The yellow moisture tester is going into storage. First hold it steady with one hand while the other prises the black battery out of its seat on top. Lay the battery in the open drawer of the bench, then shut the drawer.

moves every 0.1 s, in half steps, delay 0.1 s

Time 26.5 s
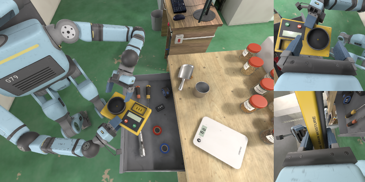C561 R464657297570503572498600498042e334676276 L462637318461563433414500550094e485649440

L487538482501500498500
L488534483
L490528487
L488520486
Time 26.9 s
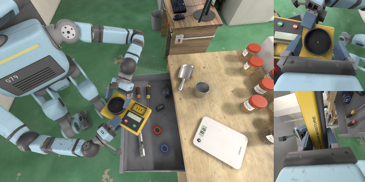C561 R464657297569503572498600498042e334676276 L460645314461563433414500551094e484654437

L487512484
L488504483
L488500486
L493498492
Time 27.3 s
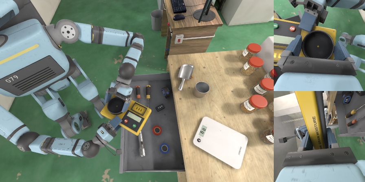C561 R464657297569503572498600498042e334676276 L458648311461563433414500550094e483657434

hold
hold
L499498502500500500460
L497498500500500500460
L497498500498500499460
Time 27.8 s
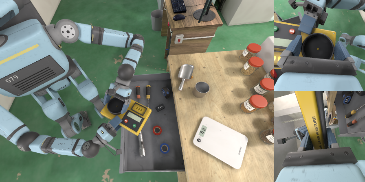C561 R464657297570503572498600498042e334676276 L457648310461563433414500551094e483657432

L496500502498500499490
L499500502500500500490
L499498502500500500490
hold
